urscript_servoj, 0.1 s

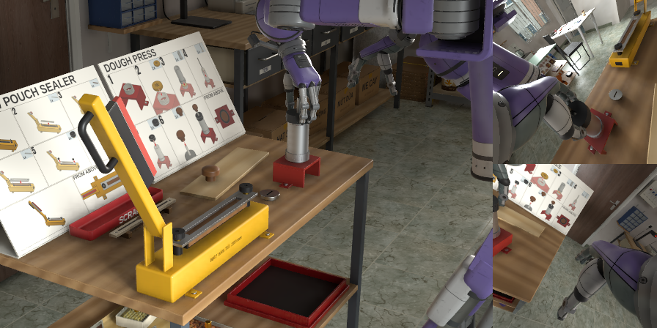R joints 17 16 -3 142 12 -104 15, 372 -196 174, 0 0 -100, 100 0 0, 96, tips 15 -12 123, 21 106 124, 4 106 125, -13 107 122. L joints 104 12 -107 72 112 -104 -148, 423 69 160, 0 -1 -100, 89 -46 0, 51, tips 15 -13 124, 25 -79 125, 7 -79 125, -10 -44 55. Torso joints 497. Base. Camera -506 1616 737, 53 -77 -36, -82 -57 1
servoj([0.3026, 0.2823, -0.0484, 2.4808, 0.2012, -1.8117, 0.2581]) # right
rq_move(0) # right
set_thumb([0.015, -0.012, 0.123]) # right
set_index([0.021, 0.106, 0.124]) # right
set_middle([0.004, 0.106, 0.125]) # right
set_ring([-0.013, 0.107, 0.122]) # right
servoj([1.8064, 0.2160, -1.8667, 1.2628, 1.9549, -1.8099, -2.5900]) # left
rq_move(120) # left
set_thumb([0.015, -0.013, 0.124]) # left
set_index([0.025, -0.079, 0.125]) # left
set_middle([0.007, -0.079, 0.125]) # left
set_ring([-0.010, -0.044, 0.055]) # left
set_torso([0.497])
set_base([0.000, 0.000, 0.0000])

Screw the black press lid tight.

servoj([0.2979, 0.2819, -0.0483, 2.4752, 0.2013, -1.8051, 0.2571]) # right
servoj([1.8251, 0.1741, -1.9105, 1.3087, 1.8652, -1.8331, -2.7620]) # left
rq_move(121) # left
set_thumb([0.015, -0.012, 0.124]) # left
set_index([0.024, -0.079, 0.125]) # left
set_middle([0.006, -0.080, 0.125]) # left
set_ring([-0.010, -0.043, 0.056]) # left
set_torso([0.498])
